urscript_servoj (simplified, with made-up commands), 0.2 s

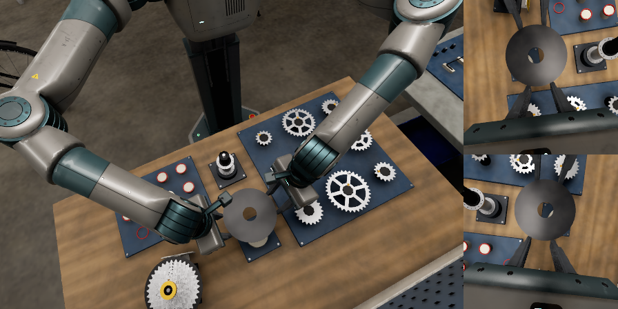R joints 89 38 -105 84 -78 65 -53, 679 -208 106, -1 24 -97, 100 8 1, 50. L joints 95 12 -117 81 -76 52 -21, 664 -36 103, 3 -25 -97, -100 -10 -1, 50. Torso joints 810. Base. Camera 797 -178 799, -42 9 -90, 33 94 -6
right: servoj([1.5508, 0.6633, -1.8342, 1.4616, -1.3651, 1.1315, -0.9207])
right: rq_move(155)
left: servoj([1.6585, 0.2068, -2.0338, 1.4175, -1.3213, 0.9022, -0.3649])
left: rq_move(155)
set_torso([0.810])
set_base([0.000, 0.000, 0.0000])

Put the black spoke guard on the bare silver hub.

right: servoj([1.6067, 0.7505, -1.8349, 1.6609, -1.3803, 1.1429, -0.8101])
left: servoj([1.7419, 0.2367, -2.0464, 1.6050, -1.3446, 0.8757, -0.2231])
set_torso([0.813])
set_base([0.000, 0.000, 0.0001])
